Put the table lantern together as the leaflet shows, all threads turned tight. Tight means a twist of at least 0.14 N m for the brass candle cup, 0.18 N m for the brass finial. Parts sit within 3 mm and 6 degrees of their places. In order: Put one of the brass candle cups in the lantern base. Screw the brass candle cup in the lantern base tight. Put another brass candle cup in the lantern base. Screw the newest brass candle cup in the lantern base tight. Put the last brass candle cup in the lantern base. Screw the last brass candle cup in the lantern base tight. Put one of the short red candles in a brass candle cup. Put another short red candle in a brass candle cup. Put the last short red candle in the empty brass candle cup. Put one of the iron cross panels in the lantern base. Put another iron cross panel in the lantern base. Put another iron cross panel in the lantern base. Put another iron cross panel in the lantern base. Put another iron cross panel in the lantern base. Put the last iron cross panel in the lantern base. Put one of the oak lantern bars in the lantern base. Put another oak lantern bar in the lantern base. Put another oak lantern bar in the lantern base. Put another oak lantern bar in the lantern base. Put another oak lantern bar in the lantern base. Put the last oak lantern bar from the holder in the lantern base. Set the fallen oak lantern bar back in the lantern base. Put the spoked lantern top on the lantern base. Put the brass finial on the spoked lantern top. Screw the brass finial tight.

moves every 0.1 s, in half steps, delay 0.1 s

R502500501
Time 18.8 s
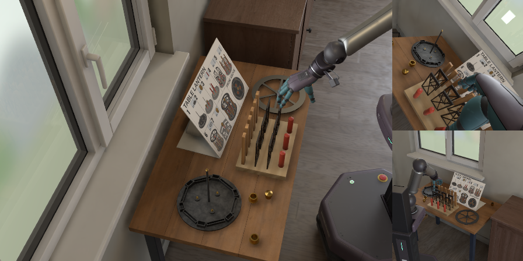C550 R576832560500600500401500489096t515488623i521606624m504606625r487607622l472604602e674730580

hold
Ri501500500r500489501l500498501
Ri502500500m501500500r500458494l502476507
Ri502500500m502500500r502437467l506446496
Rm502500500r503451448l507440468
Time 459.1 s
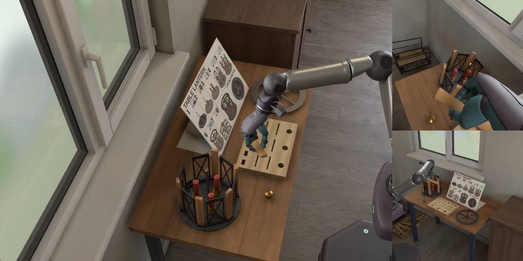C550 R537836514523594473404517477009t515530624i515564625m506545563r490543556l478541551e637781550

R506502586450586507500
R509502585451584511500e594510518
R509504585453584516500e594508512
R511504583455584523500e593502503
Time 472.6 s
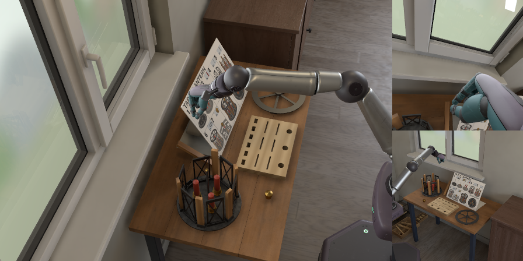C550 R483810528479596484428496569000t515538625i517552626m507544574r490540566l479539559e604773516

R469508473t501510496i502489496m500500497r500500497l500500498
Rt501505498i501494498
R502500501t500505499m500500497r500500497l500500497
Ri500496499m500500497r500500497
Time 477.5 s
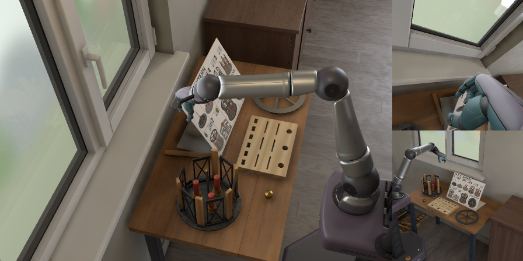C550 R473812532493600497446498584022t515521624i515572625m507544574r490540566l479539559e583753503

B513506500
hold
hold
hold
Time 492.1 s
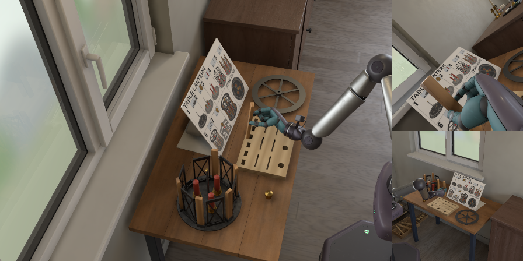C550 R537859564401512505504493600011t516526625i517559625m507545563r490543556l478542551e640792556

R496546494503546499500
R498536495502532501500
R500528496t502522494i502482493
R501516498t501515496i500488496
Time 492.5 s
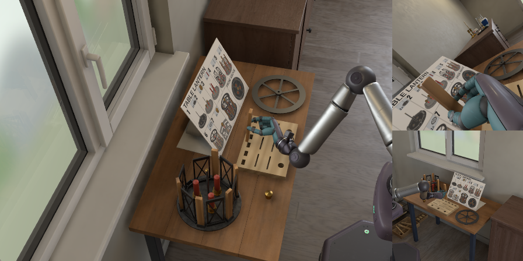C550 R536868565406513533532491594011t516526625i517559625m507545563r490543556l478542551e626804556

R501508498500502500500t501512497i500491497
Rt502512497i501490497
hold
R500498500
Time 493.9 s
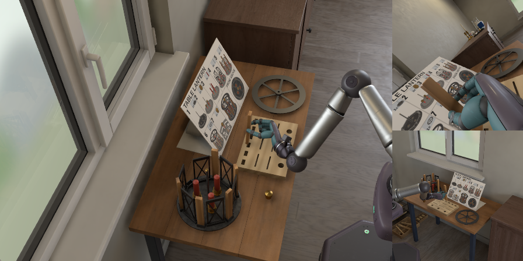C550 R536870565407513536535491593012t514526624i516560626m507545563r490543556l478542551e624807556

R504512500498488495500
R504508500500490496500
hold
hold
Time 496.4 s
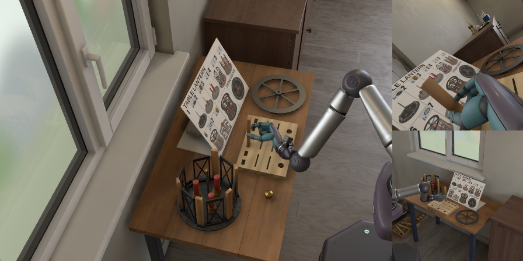C550 R536876564405516528527491596012t514526624i516560626m507545563r490543556l478542551e625808557

hold
hold
R502502501
R501506503
R501510503
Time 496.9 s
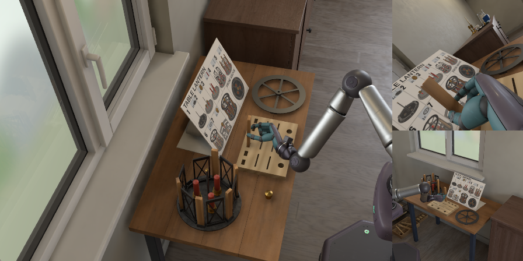C550 R536876565406516528527491596012t514526624i516560626m507545563r490543556l478542551e625808557

R501508503
R502506501
hold
R503500499t499512497
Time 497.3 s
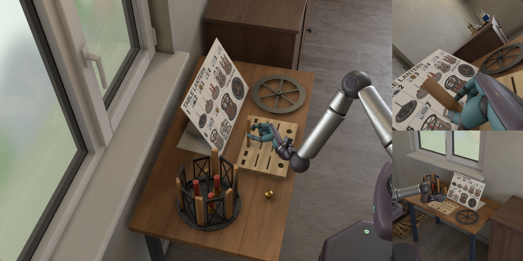C550 R536878565405516528527491596012t515526624i516560626m507545563r490543556l478542551e625809557

Rt499513497i502487496
Rt499515497i502485495
Rt500512497i502488496
Rt500504499i501496499
Rt500499500i500501500
Rt500497500i499503500
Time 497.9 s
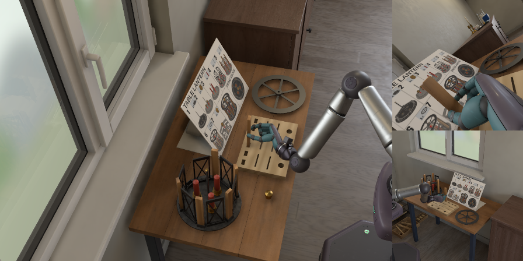C550 R536878565405516528527491596012t515526625i516561626m507545563r490543556l478542551e625809557

Rt500495500i500505500
Rt500489499i500514499m500498503r500498504l500498503
Rt500495500i500511500m500499504l500499503
Rt500499500m499498507r500498507l501498506
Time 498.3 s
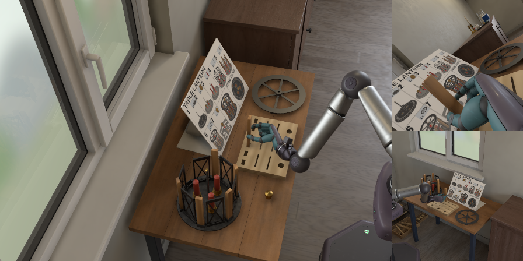C550 R536878565406516528527491596021t515520624i516568626m507545564r490542557l478542551e625809557

Rm499499507l500499503
Rm499500506r500500504
Rm500501504r500500502l500500502
Rr500500502
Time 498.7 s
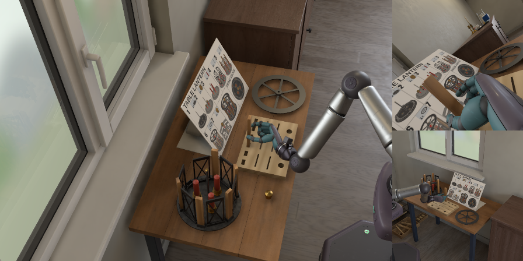C550 R536878565406516528527491596025t515519624i515575626m506543572r490540563l478540556e625809557

R503498499r500500502
R508492497l500500501
R517482496
R527462491l501500501
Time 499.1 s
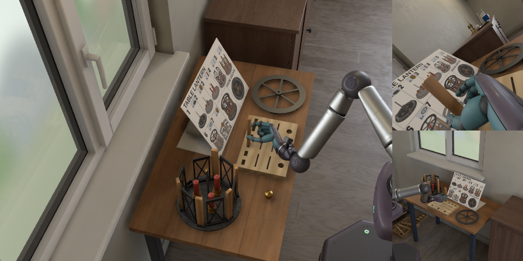C550 R537878565406516528527491596026t515519624i516575626m506544574r490540566l478540558e625809557

R536444490
R538430491500494500500
R535424492499484497500l500499501
R522420498496468488500e590390478
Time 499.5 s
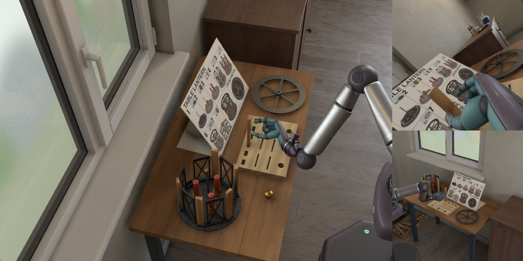C550 R542870564405516528526491596026t515519624i516575626m506544574r490540566l479540559e630801557

R511420504497454475500e609368460
R503426508498440461500
R500436506500432449500
R498454506508428441500
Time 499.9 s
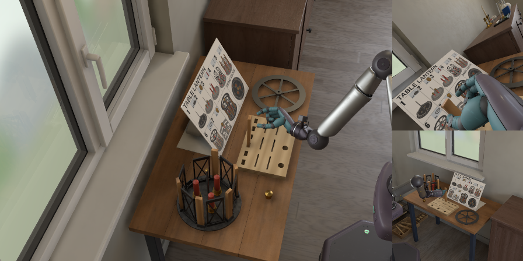C550 R544856563404528504501491600026t515519624i516575626m506544574r490540566l479539560e647780551

R495472507515426437500
R493486508524426436500
R485490511530426439500
R478492513538426444500
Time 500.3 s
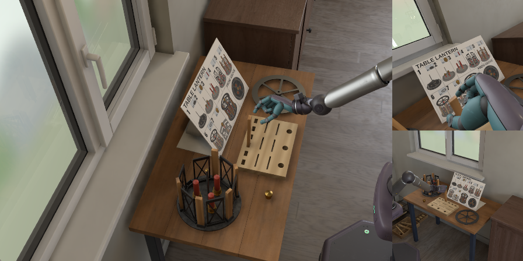C550 R543852562427561469456492589025t515519624i516575626m506544574r490540566l479539560e661768542

R469492514543426450500e492572559
R463494512547428456500e461562547
R459496506546434464500e441546531
R463500501540448474500e442532518
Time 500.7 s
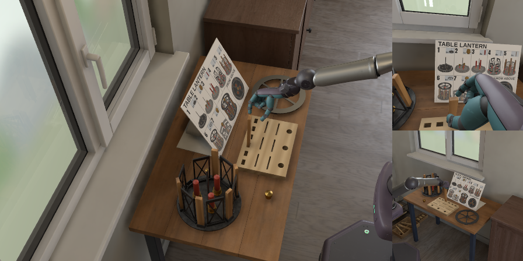C550 R540852564467587464419494559025t515519624i516575626m506544574r490540566l479539560e662779551

R470500501530464484500
R481500499518480492500
R492500499
R498502499
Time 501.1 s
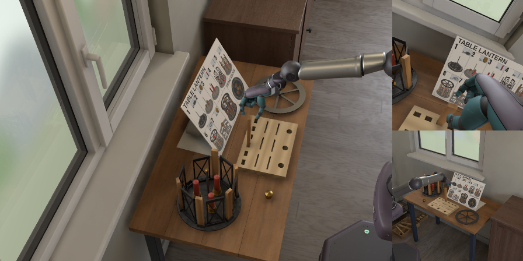C550 R535852566486596476406496535025t515519624i516575626m506544574r490540566l479539560e653784554

hold
R501500498500500500500
hold
hold
hold
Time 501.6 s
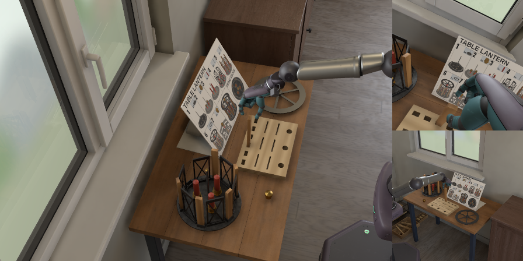C550 R534853566487596477406496534025t515519624i516575626m506544574r490540566l479539560e652784554

hold
R501514498t500505500i500494500
R498532499
R498546499t500505500i500494500
R501546498t499504500i499494500
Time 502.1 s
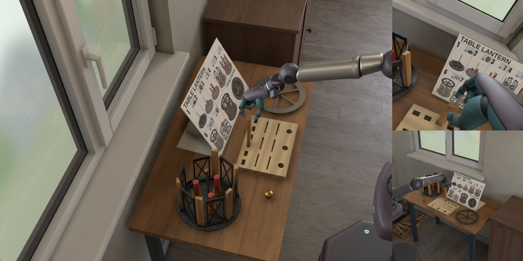C550 R534856566487596477406496534019t515523624i516570626m506544574r490540566l479539560e652785554

R501530496t500504500i500494500
R503514499502500501500t500504500i500493500
R501502498t500505500i500493500
Rt500505500i501493500
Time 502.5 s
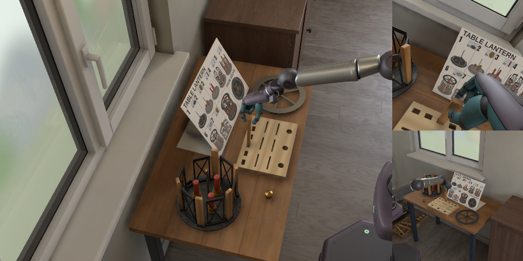C550 R534861566487596477406495534010t515528625i515562626m506544574r490540566l479539560e651787555

Rt500505500i501493500
Rt500505500i501493500
Rt500503500
Rt500505498i501493497r500500499l500500499
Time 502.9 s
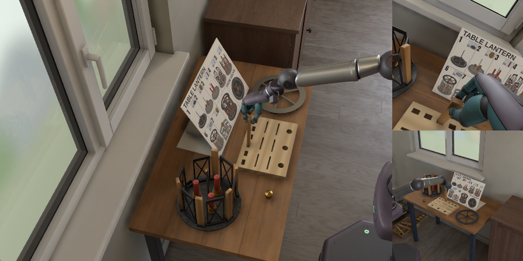C550 R534861566487596477406495534003t515532625i516556627m506544574r490540566l479539560e651787555

Rt501510496i502489495m500500497r500500497l501500498
Rt501515495i502487494l501500497
R503494499t501514496m500500497r500500497
R503488499m500500497r500500497l501500497
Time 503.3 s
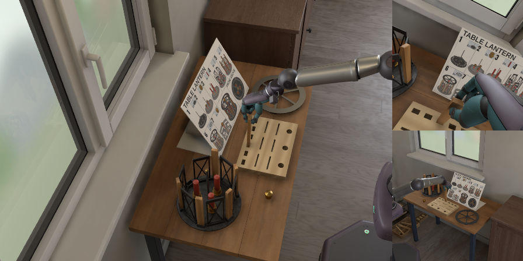C550 R534861566487596477406495534002t515533624i516555625m506544571r490540563l479539557e651787555

R503478499m500500497r500500497
R501470498m500500497r500500497l500500498
R501460498m500500497r500500497l500500498
R501454498
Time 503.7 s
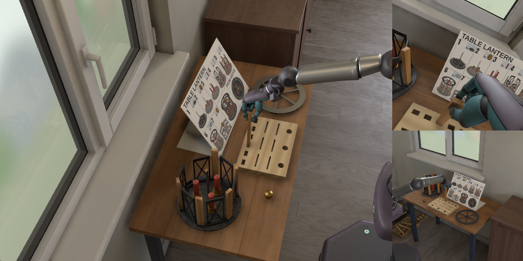C550 R534858566487596477406495534001t515533624i516555625m506544568r491540560l479539554e651785555

R501448498m500500497r499501498l500501498e507488494
R501448498
R503456499m500500497r500501498
R503468499
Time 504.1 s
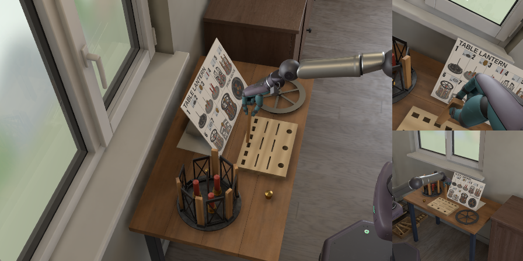C550 R534849566487596477406495534002t515533624i516555625m506544565r490541558l479540552e652783553

R501480498m500501498r500501499l500501499
hold
hold
Rr499502499l500501499
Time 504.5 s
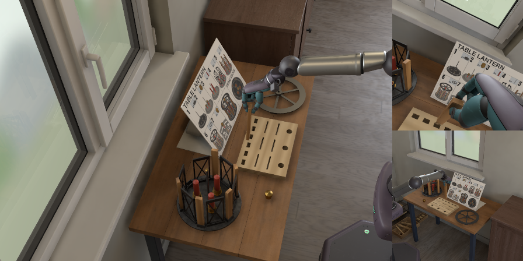C550 R534846566487596477406495534002t515533624i516555625m506545563r490542556l478541551e653782553

hold
R500498496
R489496489500502500500
R471494480500506500500
R444490466500514500500
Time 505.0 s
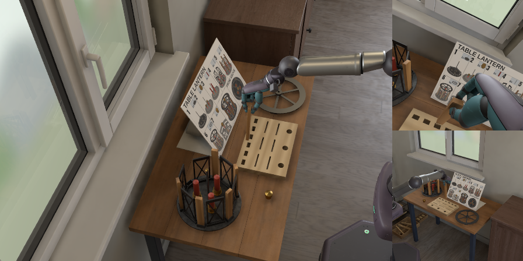C550 R533846565487596477406495535002t515533624i516555625m506545563r489543556l478542551e652781552

R423486454500520500500
R412482445500522500500
R406480443500522500500e407472446
R402480442502524501500e402480442
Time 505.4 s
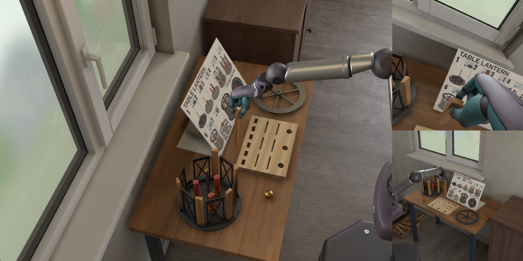C550 R519844557485596478411496545002t515533624i516555625m506545563r489543556l478542550e640776546

R397482439502526501500
R385490431502528501500
R378498426502528501500
R388506430502524501500
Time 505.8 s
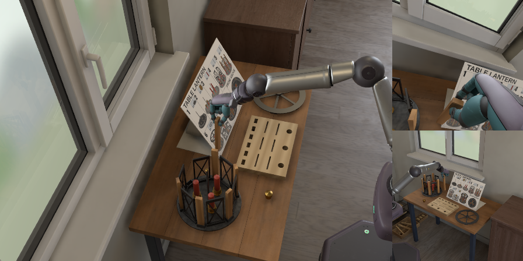C550 R500842547482596481419496558002t515533624i516555625m506545563r489543556l478542550e623774535

R405512440502520501500
R420514451500516500500
R428516453500516500500
R427516455500514500500
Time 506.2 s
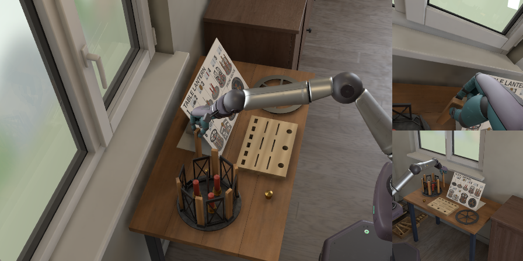C550 R483844536480597483426496567002t515533624i516555625m506545563r489543556l478542550e605778523

R432518455502514501500
R444518457501512503500
R463518462501510503500e460538465
R486516469
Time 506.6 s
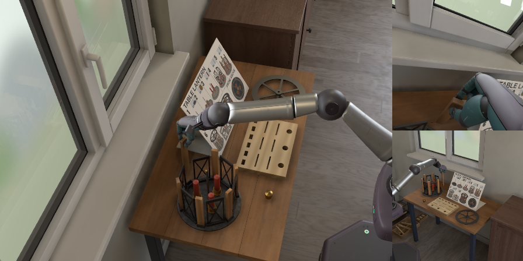C550 R471847529478597485432496573002t515533624i516555625m506545563r489543556l478542550e592787514

R507516475
R519514479
R522514481
R522514483
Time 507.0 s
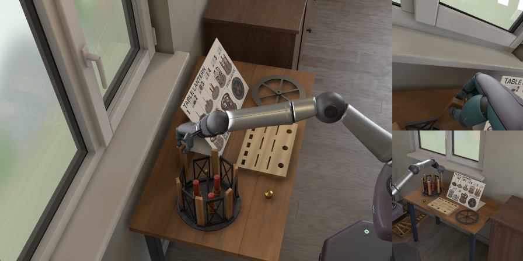C550 R471850524478596486433495574002t515533624i516555625m506545563r489543556l478542550e591787512

R519512484
R514508490
hold
hold
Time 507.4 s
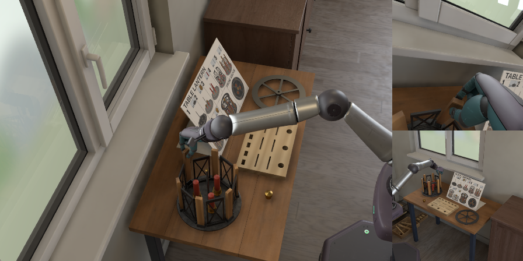C550 R474853522478596486433495574002t515533624i516555625m506545563r489543556l478542550e593784511

hold
R503502499498502499500
R503506497t502513496i502488496
R504510495500502500500
R504510495503502499500
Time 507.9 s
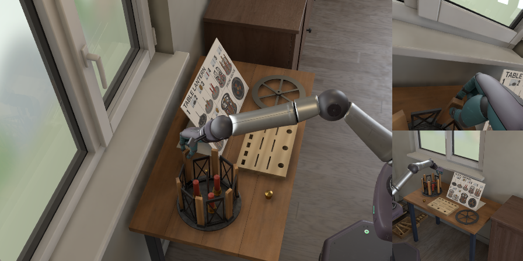C550 R474853521478596486434496575002t515533624i516555626m506545563r489543556l478542550e593784511

R504510495503504499500
R504508495
R503506497500502500500
hold
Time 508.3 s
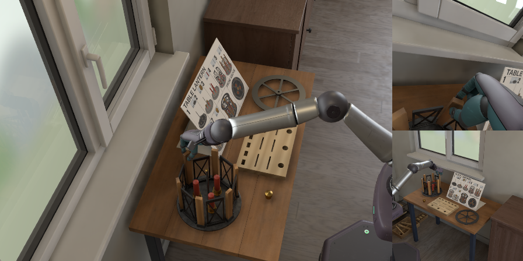C550 R474856521478597487435495576002t515533624i516555626m506545562r489543556l478542550e592784510

hold
R502500501
R499500502
hold
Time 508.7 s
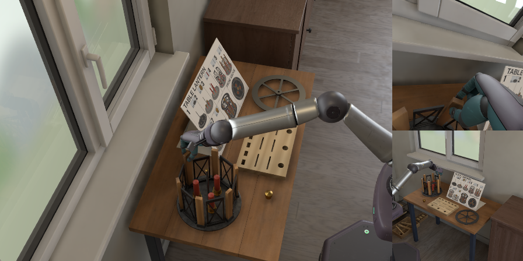C550 R474856520478597487435496576002t515533624i516555626m506545562r489543556l478542550e592785510

R499500502
R499500502
R499500502
R499504502
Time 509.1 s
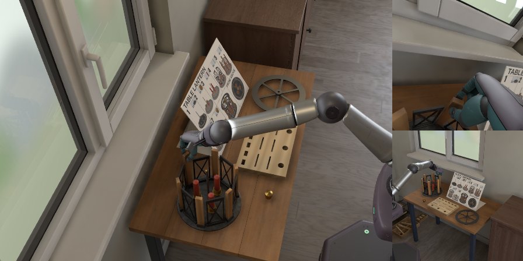C550 R474856521478597487435495576002t515533624i516555626m506545562r489543556l478542550e591785510

R502508501
R502508501
hold
hold
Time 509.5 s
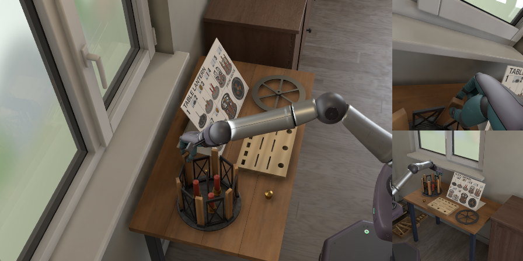C550 R474858521478597487435496576002t515533624i516555626m506545562r489543556l478542550e591786510

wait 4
R504498501
hold
hold
hold
R504508501
R503518503
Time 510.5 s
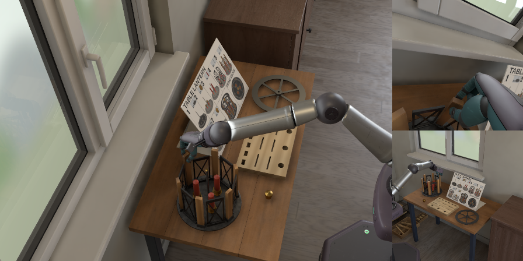C550 R474858521478597487435495576002t515533624i516555626m506545562r489543556l478542550e591786510

R503522503
R503516503
hold
hold
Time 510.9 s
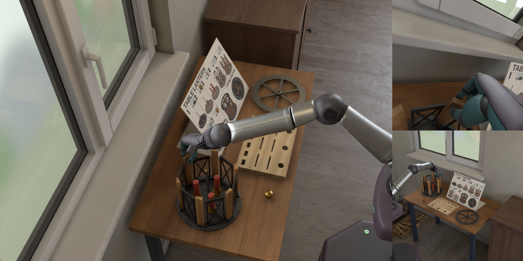C550 R474861521478597487435495576002t515533624i516555626m506545562r489543556l478542550e590787510

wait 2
Rt501507498i501494498
Rt499500500i500499500
Rt500498500i500502500
Rt500496500i499504500
Rt500490500i499513499m500500502r500499502l500499501
Rt500482500i499521499m500497504r501496504l501498505
